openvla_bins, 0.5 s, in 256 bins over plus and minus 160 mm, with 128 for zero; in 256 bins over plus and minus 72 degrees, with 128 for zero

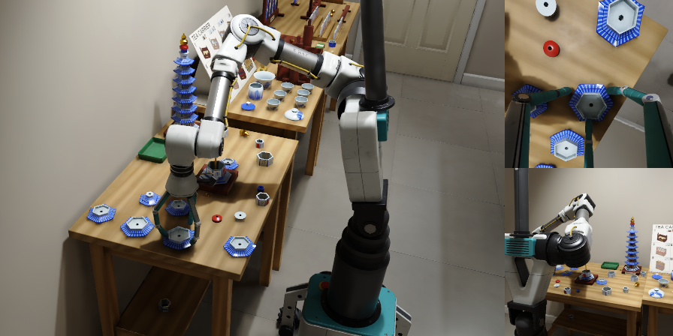R -193 177 1437, -7 83 55, -35 50 -79, 81, tips 0 -47 199, 40 23 199, -41 23 199. Base. Camera 979, 6 -83 -55

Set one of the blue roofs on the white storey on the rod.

128 128 128 128 128 128 78 128 144 129 119 123 128 130 127 128 128 128 128
